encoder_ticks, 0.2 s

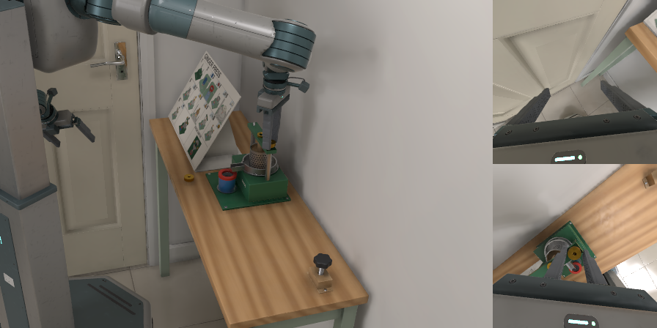R joints 74 76 -104 113 73 -65 -58, 446 -469 209, 0 0 -100, -99 -17 0, 40. L joints -31 28 -23 114 -18 -48 -101, 317 284 -12, 58 6 -81, 47 -84 27, 128. Torso joints 930. Base. Camera -865 -1281 1059, 71 48 -52, 59 -81 5
2886,2908,870,3338,2884,1309,1393,40,1690,2366,1789,3347,1839,1499,901,128,930,0,0,2048

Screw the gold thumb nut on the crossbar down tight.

2912,2906,840,3337,2889,1314,991,40,1690,2366,1789,3348,1840,1498,901,128,929,0,0,2048
